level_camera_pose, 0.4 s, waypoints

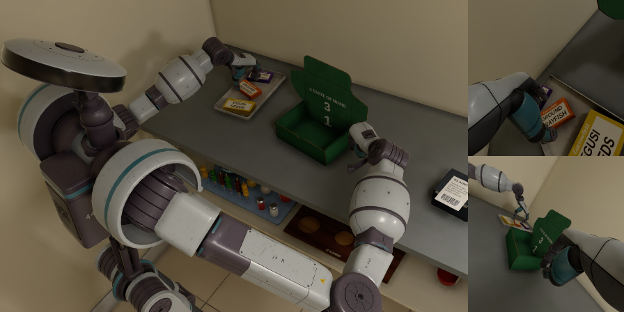R 209 1203 1165, -6 91 42, -13 -42 90, 0, tips 17 52 150, 31 67 155, 4 65 155. L -146 1293 1699, -8 99 14, -78 2 -62, 71, tips 21 -12 153, 30 -104 154, 6 -104 155. Base. Camera 2215, -11 71 70, 99 15 0
R552801541494591542487458590000t500500500i500500500m500500500 L464823675492599514422502438071t500500500i500500500m500500500 B500500500

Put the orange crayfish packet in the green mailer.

R552800541494591542486458590000t502522490i499484493m501492496 L464833675492599514422502438072
